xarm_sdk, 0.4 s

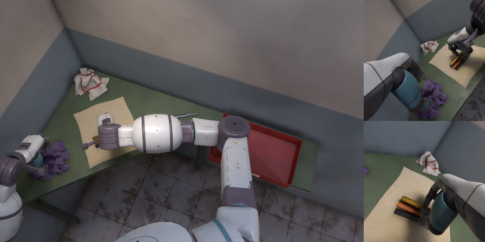R 726 7 36, 1 4 -100, 99 -11 1, 0, tips 25 43 134, 27 70 136, 9 56 79. L 653 240 184, 0 0 -100, -94 34 0, 60, tips 21 -18 153, 30 -98 155, 6 -99 154. Base. Camera 111 -87 1286, 40 -16 -90, -38 -92 0
right.set_servo_cartesian([725.9, 6.5, 35.5, 179.6, -2.2, 83.7])
right.set_gripper_position(0)
right.move_thumb(24.6, 42.7, 134.1)
right.move_index(27.1, 70.0, 135.8)
right.move_middle(9.1, 55.9, 78.6)
left.set_servo_cartesian([653.1, 240.2, 184.1, 179.9, 0.2, -109.8])
left.set_gripper_position(428)
left.move_thumb(21.5, -18.1, 153.2)
left.move_index(29.6, -98.0, 154.5)
left.move_middle(6.0, -98.7, 154.5)
base.move(0.0, 0.0, 0.0)

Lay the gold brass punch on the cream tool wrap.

right.set_servo_cartesian([724.2, 7.2, 22.3, 179.7, -2.1, 82.8])
right.set_gripper_position(1)
right.move_thumb(24.5, 46.8, 132.4)
right.move_index(27.4, 65.5, 133.6)
right.move_middle(9.0, 55.9, 79.1)
left.set_servo_cartesian([652.9, 240.4, 184.3, 179.9, 0.1, -109.8])
left.move_thumb(21.3, -18.8, 153.2)
left.move_middle(6.0, -98.9, 154.4)
base.move(-0.1, 0.1, 0.0)
